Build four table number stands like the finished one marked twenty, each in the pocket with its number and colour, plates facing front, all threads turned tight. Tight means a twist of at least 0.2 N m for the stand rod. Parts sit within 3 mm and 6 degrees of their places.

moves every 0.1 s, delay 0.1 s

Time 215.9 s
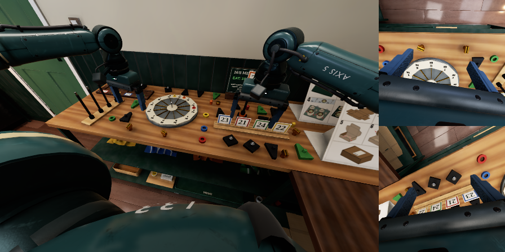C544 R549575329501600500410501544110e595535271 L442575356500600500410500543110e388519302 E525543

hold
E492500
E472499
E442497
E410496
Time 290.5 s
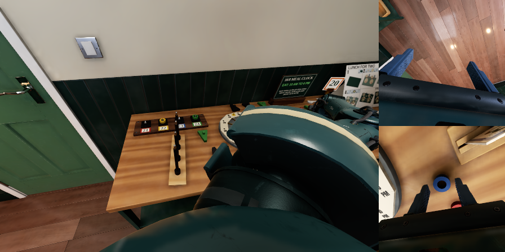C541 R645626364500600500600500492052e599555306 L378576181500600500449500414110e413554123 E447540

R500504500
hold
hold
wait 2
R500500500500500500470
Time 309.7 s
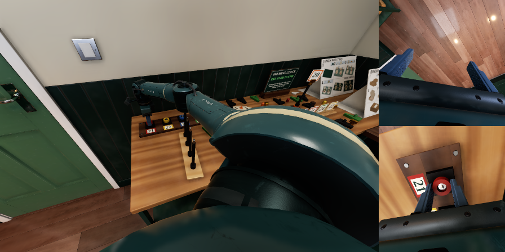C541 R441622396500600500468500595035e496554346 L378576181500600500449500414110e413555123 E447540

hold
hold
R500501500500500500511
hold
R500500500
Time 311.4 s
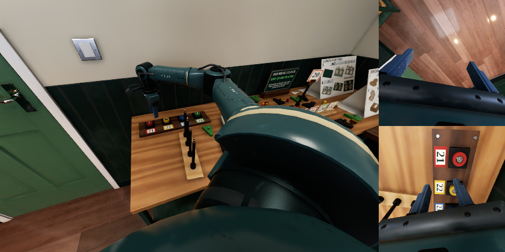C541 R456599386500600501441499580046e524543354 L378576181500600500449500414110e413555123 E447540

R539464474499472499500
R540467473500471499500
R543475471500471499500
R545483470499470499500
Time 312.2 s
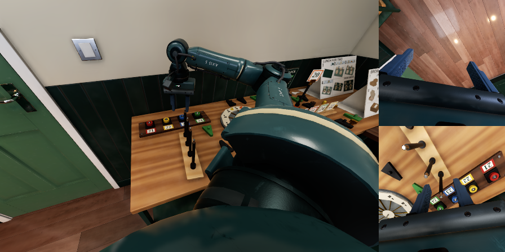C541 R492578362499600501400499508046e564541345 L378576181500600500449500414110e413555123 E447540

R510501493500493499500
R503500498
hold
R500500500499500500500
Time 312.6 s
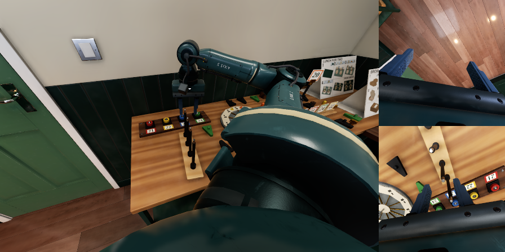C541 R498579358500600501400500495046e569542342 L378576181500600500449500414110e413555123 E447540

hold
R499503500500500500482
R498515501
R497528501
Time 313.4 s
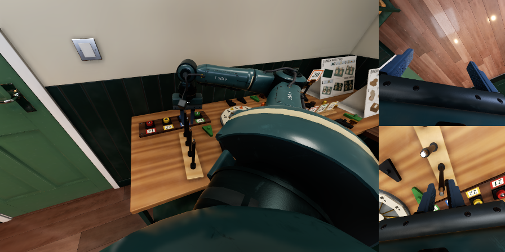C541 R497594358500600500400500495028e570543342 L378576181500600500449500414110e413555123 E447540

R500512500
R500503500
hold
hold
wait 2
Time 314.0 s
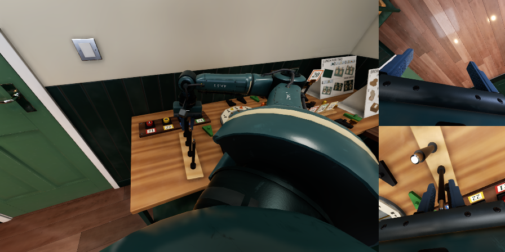C541 R497600358500600500400500495028e570544341 L378576181500600500449500414110e413555123 E447540

hold
R499500500
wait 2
R500500500500500500472
hold
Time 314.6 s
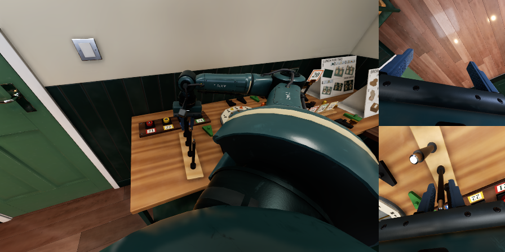C541 R497600358500600500400500495028e570544342 L378576181500600500449500414110e413555123 E447540

hold
hold
hold
hold
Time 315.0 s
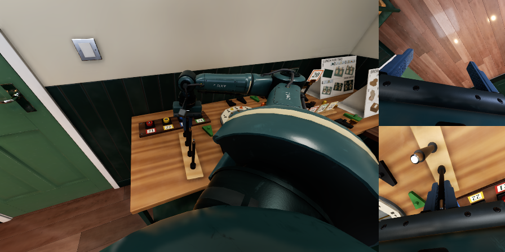C541 R497600358500600500400500495011e570544342 L378576181500600500449500414110e413555123 E447540

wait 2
R500487500
R498474502500499500500
R487466508500498500500
R474467517499496500500e471492516 Le500500499
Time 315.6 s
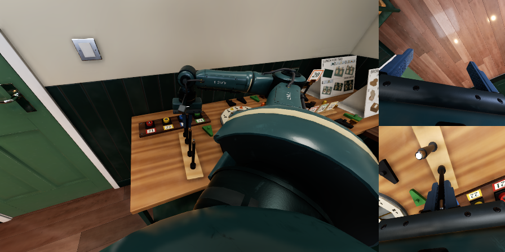C541 R496595358500600500400500494011e570543342 L378576181500600500449500414110e413555123 E447540

R461476526499494500500
R452487532501492500500
R448497534501491500500
R448501535500491500500
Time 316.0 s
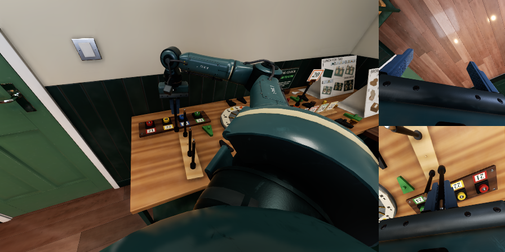C541 R481584369500600499401500486011e553539350 L378576181499600500449500414110e413554123 E447540

R448503535500490500500
R449505533501490501500
R453505531501491501500
R458505528501492501500
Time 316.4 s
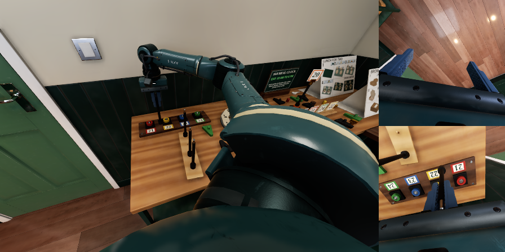C541 R459585384500600499404500472011e526538354 L378576181499600500449500414110e413554123 E447540

R464504524501494500500
R472504519501495500500
R482504512
R493503506501498500500
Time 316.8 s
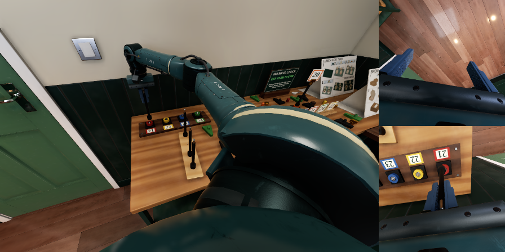C541 R443586395500600499407500462011e502537349 L378576181500600500449500414110e413554123 E447540

R499502502
R501501501500500500500
hold
hold
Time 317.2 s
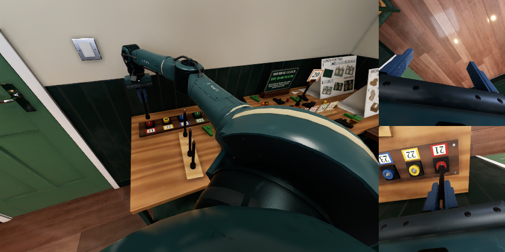C541 R441586396500600500408500461011e498537347 L378576181500600500449500414110e413554123 E447540

R500507500
R500513500
R500513501
R500510501
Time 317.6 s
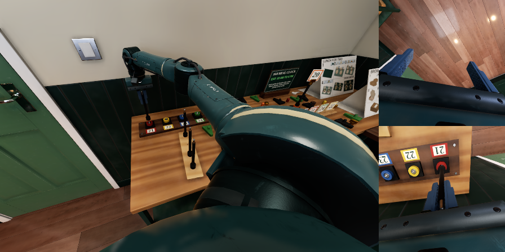C541 R441589396500600500408500461011e498539348 L378576181500600500449500414110e413554123 E447540

R500508500
R500507500
R501504500
R500502500
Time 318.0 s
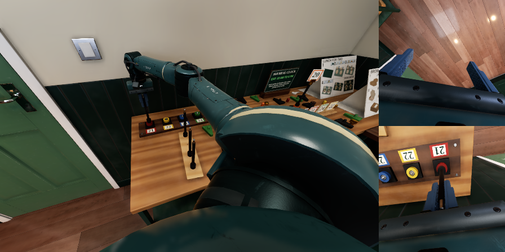C541 R441593397500600500408500461011e498541348 L378576181500600500449500414110e413554123 E447540

hold
hold
R500502500500524500500
R500502500499548500500
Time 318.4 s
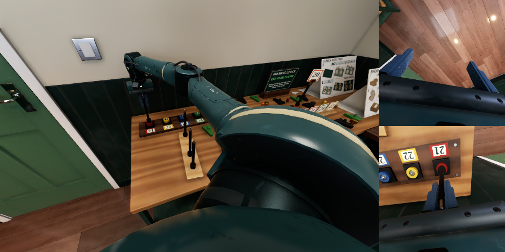C541 R441593397501600500408501461011e498541348 L378576181500600500449500414110e413554123 E447540

R500502500499556500500
R500502500499557500500
R500502500499556501500
R500502500499557501500
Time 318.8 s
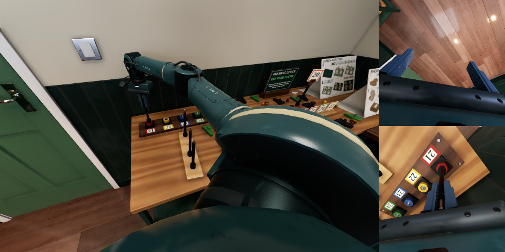C541 R441593397501600500407501536011e498541348 L378576181500600500449500414110e413554123 E447540

R500502500499557500500
R500502500499558500500
R500502500499557500500
R500502500499557500500
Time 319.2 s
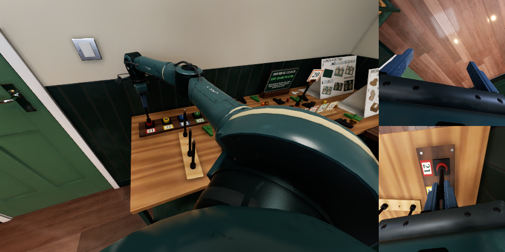C541 R441593397500600500466500594011e498541348 L378576181500600500449500414110e413554123 E447540

R500502500499557500500
R500502500500557500500
R500502500500557500500
R500502501499557501500
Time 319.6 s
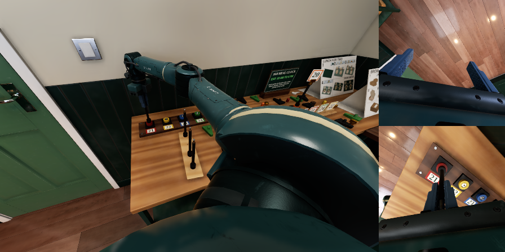C541 R441593396501600500548499588011e498541348 L378576181500600500449500414110e413554123 E447540

R500502501499557501500
R500502501499557500500
R500502501499557500500e501497499
R500502500500557500500
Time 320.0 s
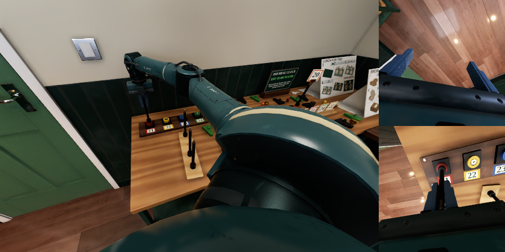C541 R441593397500600500598500522011e498541348 L378576181500600500449500414110e413554123 E447540

R500502500500556500500
R500502501499557500500
R500502501499558500500
R500502501499557500500
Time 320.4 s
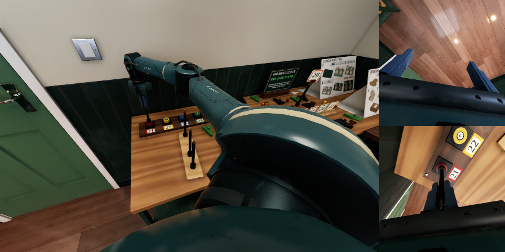C541 R441593397501600500580500440011e498541348 L378576181500600500449500414110e413554123 E447540

R500502501499557500500
R500502500499557500500
R500502500499557500500
R501502500499553500500
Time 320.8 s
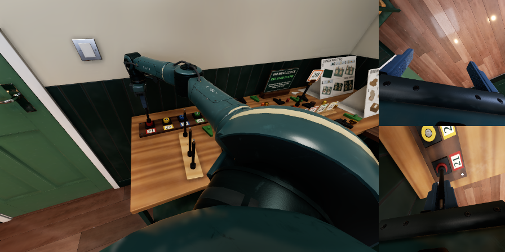C541 R441593397501600500508500400011e498541348 L378576181500600500449500414110e413554123 E447540

R500502500500533500500
hold
hold
hold
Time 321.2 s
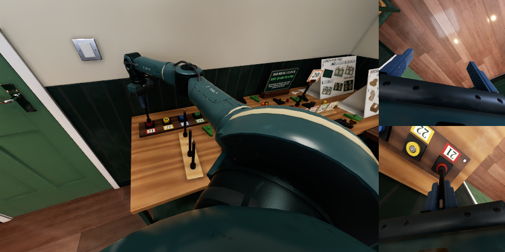C541 R441593397501600500458501409011e498541348 L378576181500600500449500414110e413554123 E447540

R500500500
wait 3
R500500500500500500510
R500500500500500500508
hold
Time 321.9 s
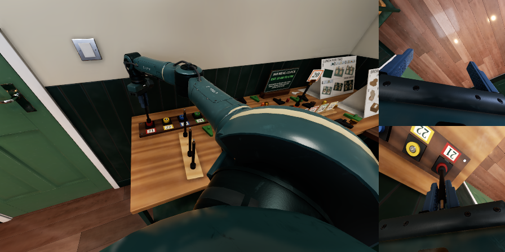C541 R441593396501600500458501409019e498541348 L378576181500600500449500414110e413554123 E447540

hold
R500501500500491501500
R500502500500468501500
R501502501500449500500
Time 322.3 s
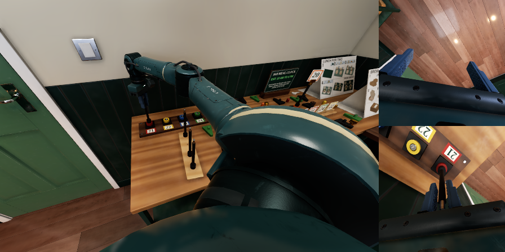C541 R441594396500600500470500405019e498541348 L378576181500600500449500414110e413554123 E447540

R501501500500442500500
R500500500501441500500
R500500500501440500500
R500500500501441500500
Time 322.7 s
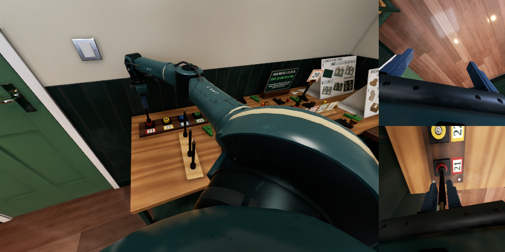C541 R441594397500600500553500415019e499541348 L378576181500600500449500414110e413554123 E447540

R500500500500441500500
R500500500500440501500
R499500500500440501500
R500500500501441500500
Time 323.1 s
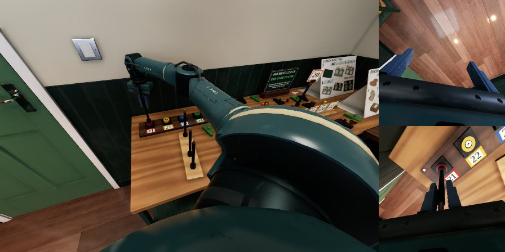C541 R441594397500600500599500489019e499541348 L378576181500600500449500414110e413554123 E447540

R500500500501441500500
R500500500501440501500
R500500500501440501500
R500500500501440500500
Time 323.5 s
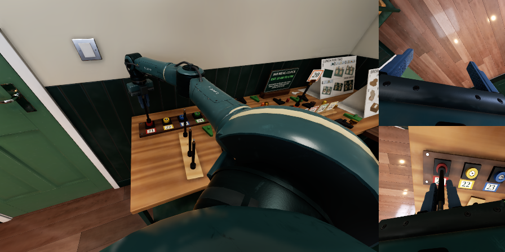C541 R441594397500600500571500571019e499541348 L378576181500600500449500414110e413554123 E447540

R500500500500441500500
R500500500500441500500
R500500500501441500500
R500500500501441500500
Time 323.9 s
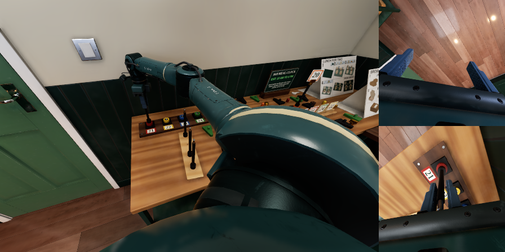C541 R441594397500600500489500599019e499541348 L378576181500600500449500414110e413554123 E447540

R500500500500441500500
R500500500500440500500
R500500500501440501500
R500500500501441501500
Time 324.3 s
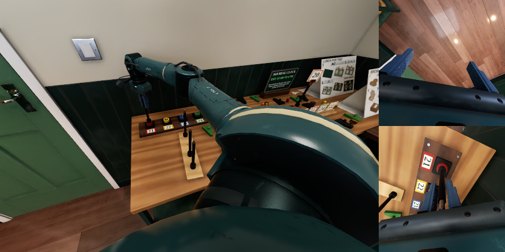C541 R441594397500600500415500553019e498541348 L378576181500600500449500414110e413554123 E447540

R500500500500441500500
R500501500500440500500
R500500500501441500500
R500500500501451500500
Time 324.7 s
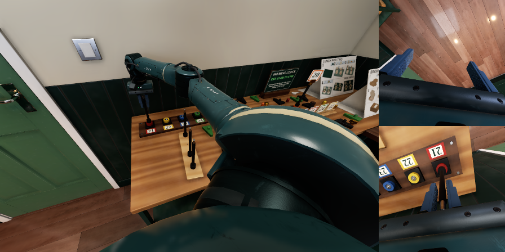C541 R441594397500600499406500467019e498541348 L378576181500600500449500414110e413554123 E447540

R500500500500472500500
hold
hold
R500500500500500500481
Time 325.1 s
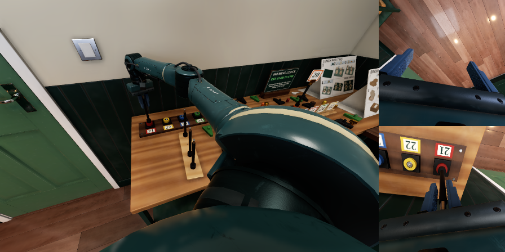C541 R441594397500600499423500436019e498542348 L378576181500600500449500414110e413554123 E447540

hold
hold
hold
R500500500500502500500
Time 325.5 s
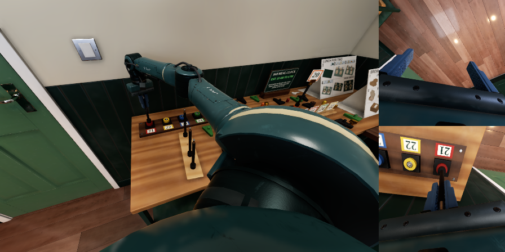C541 R441594397501600500423500436011e498542348 L378576181500600500449500414110e413554123 E447540

R500500500500521500500
R500500500500544500500
R500500500500556500500
R500500500500559500500
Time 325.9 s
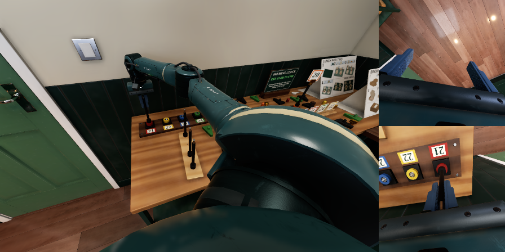C541 R441594396501600500403500475011e498542348 L378576181500600500449500414110e413554123 E447540

R500500500499559500500
R500500501499560500500
R500500500500559500500
R500500500500559500500
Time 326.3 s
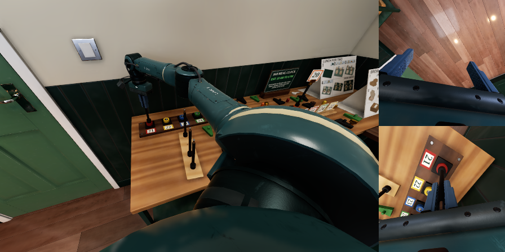C541 R441594397500600500420500560011e498542348 L378576181500600500449500414110e413554123 E447540

R500500500499560500500
R500500500499559500500
R500500500499560499500
R500500500499560500500
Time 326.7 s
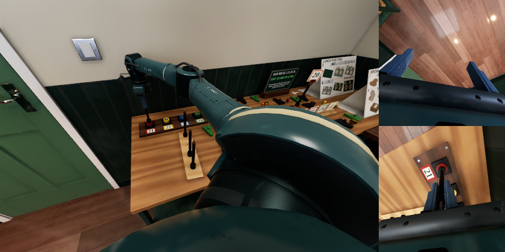C541 R441594397500600500496500600011e499542348 L378576181500600500449500414110e413554123 E447540

R500500500499559500500
R500500500499559500500
R499500499499560499500
R499500499499560499500
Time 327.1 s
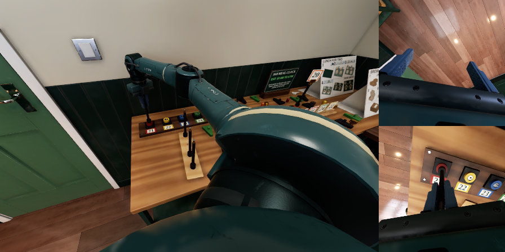C541 R441594397500600500576500565011e498542348 L378576181500600500449500414110e413554123 E447540

R500500500499560500500e501496499
R500500500499560501500
R500500500499560500500
R500500499499559500500
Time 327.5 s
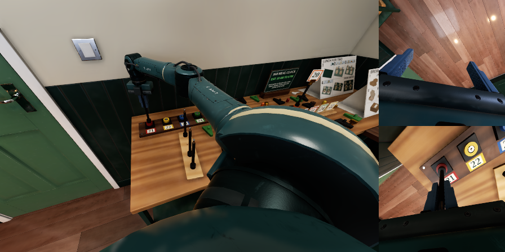C541 R441594397501600500598500481011e498541348 L378576181500600500449500414110e413554123 E447540

R500500499499559500500
R500500500499560501500
R500500500499559500500
R499500500499559500500
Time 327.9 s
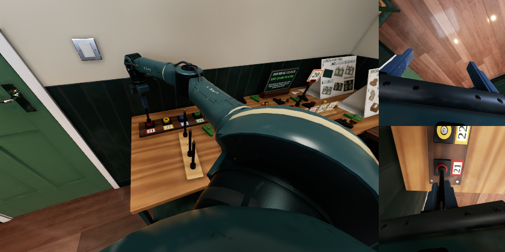C541 R441594397501600500547500412011e498541348 L378576181500600500449500414110e413554123 E447540

R499500500499560500500
R500500500499558501500
R500500500500539501500
R499500500500515501500
